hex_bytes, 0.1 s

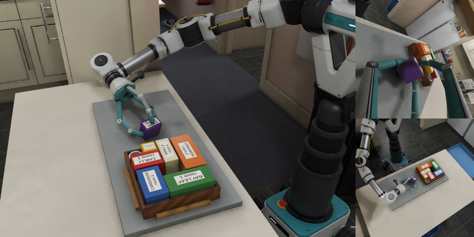R -91 577 835, 59 34 -73, -56 -47 -68, 49, tips 0 -37 199, 15 9 199, -34 19 199. Base. Camera 645, -1 55 83, 100 1 0

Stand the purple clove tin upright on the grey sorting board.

800800800800800800CDA800800800800800800800800800800800800
